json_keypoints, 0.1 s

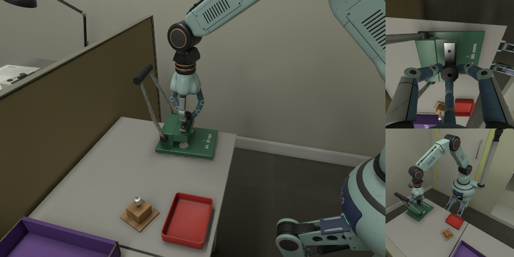R 528 -117 116, 0 0 -100, -89 45 -1, 29, tips 0 -23 146, 19 13 146, -19 10 146. Base. Camera 325 568 557, 21 -79 -57, -97 -26 0
{"arm": {"points": [527.1, -116.2, 235.6, 549.6, -127.6, 115.7, 505.7, -105.5, 115.5], "thumb": [0.0, -23.3, 146.1], "index": [18.6, 12.7, 146.1], "middle": [-19.3, 10.0, 145.6]}, "base": [0.0, 0.0, 0.000]}

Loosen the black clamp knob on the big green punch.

{"arm": {"points": [526.5, -116.6, 235.2, 546.7, -136.0, 115.4, 507.2, -98.4, 115.1], "thumb": [0.0, -26.9, 146.1], "index": [21.7, 14.2, 146.1], "middle": [-22.9, 11.5, 145.5]}, "base": [-0.1, -0.1, 0.000]}
